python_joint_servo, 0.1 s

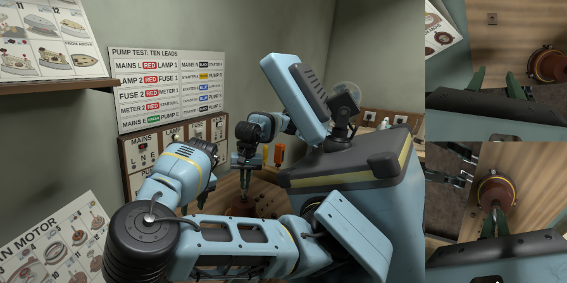R joints 132 14 -88 106 -74 92 -34, 401 1 205, 0 0 -100, 80 59 0, 8. L joints 150 62 -104 130 -81 83 52, 422 250 219, 25 -6 -97, -26 -97 0, 46. Torso joints 399. Base. Camera -31 664 651, 63 -70 -33, -74 -67 1
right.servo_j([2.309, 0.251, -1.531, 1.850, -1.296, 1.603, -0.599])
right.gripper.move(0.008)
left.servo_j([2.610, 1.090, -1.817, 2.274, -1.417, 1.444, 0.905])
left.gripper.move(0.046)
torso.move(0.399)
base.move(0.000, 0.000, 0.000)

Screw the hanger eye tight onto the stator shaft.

right.servo_j([2.354, 0.254, -1.568, 1.849, -1.263, 1.567, -0.133])
right.gripper.move(0.000)
left.servo_j([2.617, 1.088, -1.813, 2.272, -1.411, 1.449, 0.905])
torso.move(0.397)
